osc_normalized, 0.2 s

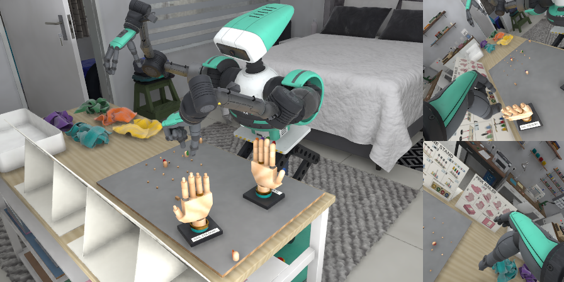R 461 -301 1193, 0 -1 -100, 100 0 0, 96, tips 15 -12 123, 21 106 124, 4 106 125, -13 107 122, -28 104 102. L 610 211 1091, -7 -11 -99, 11 99 -11, 17, tips 15 -24 124, 15 -69 126, 7 -43 68, -10 -42 59, -22 -41 53. Base. Camera 1127 875 1512, -60 -67 -44, -72 69 -6

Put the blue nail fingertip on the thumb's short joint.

[0.000, 0.000, 0.000, 0.000, 0.000, 0.000, -1.00, 0.000, 0.000, 0.000, 0.000, 0.000, 0.000, 0.000, 0.000, 0.000, 0.000, 0.000, 0.000, 0.000, 0.000, 0.000, -0.041, -0.044, 0.132, -0.002, 0.001, -0.034, 0.48, 0.000, 0.000, 0.000, 0.003, 0.009, -0.003, 0.000, -0.002, 0.019, 0.000, 0.001, 0.010, -0.001, 0.004, 0.007, 0.000, 0.000, 0.000]
